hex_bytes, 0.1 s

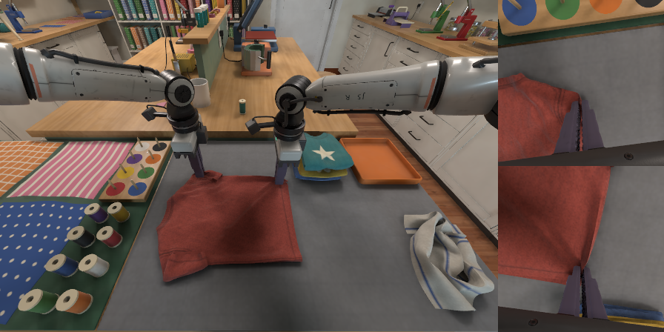R 89 423 359, 0 100 1, -1 -1 100, 5. L -152 422 386, 0 100 1, -1 -1 100, 5. Base. Head 0 46. Camera 1258, 0 72 70, 100 0 0

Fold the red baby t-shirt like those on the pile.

80B8017E87E37EC803F288027F47D8800800800F2E800800800800800
